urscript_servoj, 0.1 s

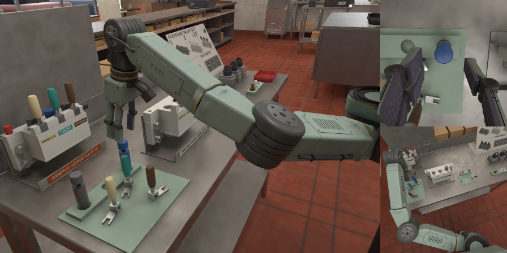R joints -70 105 70 70 84 102 168, 755 326 148, 21 3 -98, 13 -99 0, 50. Torso joints 618. Base. Camera 236 731 481, 53 -71 -47, -81 -58 -3
servoj([-1.2212, 1.8412, 1.2201, 1.2269, 1.4678, 1.7781, 2.9398])
rq_move(148)
set_torso([0.618])
set_base([0.000, 0.000, 0.0000])

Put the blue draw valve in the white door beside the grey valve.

servoj([-1.2261, 1.8131, 1.2375, 1.2531, 1.4836, 1.7510, 2.9300])
set_base([0.000, 0.000, -0.0002])
